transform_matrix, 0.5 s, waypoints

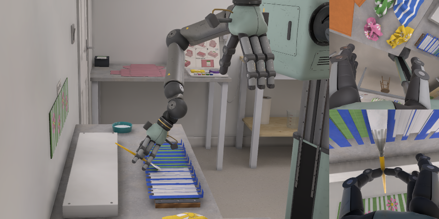R 525 -258 75, 61 -10 -78, 25 96 7, 2, tips 0 -12 129, 23 78 145, 0 7 130, -23 77 145. L 548 424 527, 0 0 -100, 0 -100 0, 126, tips 0 76 145, 23 -74 147, 0 -74 147, -23 -74 147. Base. Camera 1093 1246 720, -39 -88 -27, -92 40 3
right matrix: -0.748 0.253 0.614 0.525 0.241 0.965 -0.104 -0.258 -0.619 0.070 -0.782 0.075; gripper: 0.002; thumb: 0.000 -0.012 0.129; index: 0.023 0.078 0.145; middle: 0.000 0.007 0.130; ring: -0.023 0.077 0.145
left matrix: 1.000 -0.002 -0.001 0.548 -0.002 -1.000 -0.001 0.424 -0.001 0.001 -1.000 0.527; gripper: 0.126; thumb: 0.000 0.076 0.145; index: 0.023 -0.074 0.147; middle: 0.000 -0.074 0.147; ring: -0.023 -0.074 0.147
base: 0.000 0.000 0.000

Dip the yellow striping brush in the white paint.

right matrix: -0.747 0.252 0.615 0.573 0.241 0.965 -0.103 -0.273 -0.619 0.071 -0.782 0.081; gripper: 0.000; thumb: 0.000 -0.004 0.123; index: 0.023 0.079 0.145; middle: 0.000 -0.006 0.121
left matrix: 1.000 -0.002 -0.001 0.548 -0.002 -1.000 0.000 0.424 -0.001 0.000 -1.000 0.527
